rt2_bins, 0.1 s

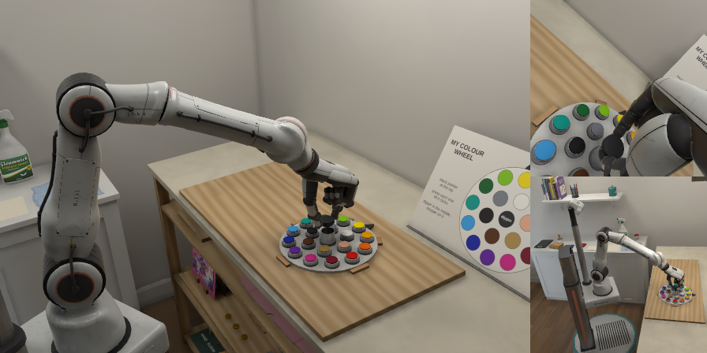R 591 -288 95, 1 0 -100, 96 -28 1, 19, tips 21 39 176, 22 94 178, 9 64 89, -14 61 79, -31 60 72. Base. Camera -442 -905 805, 71 55 -44, 58 -81 -7

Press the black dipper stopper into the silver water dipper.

0 127 127 127 128 128 128 248 128 128 128 128 128 128 128 128 128 128 128 128 128 128 128 128 128 128
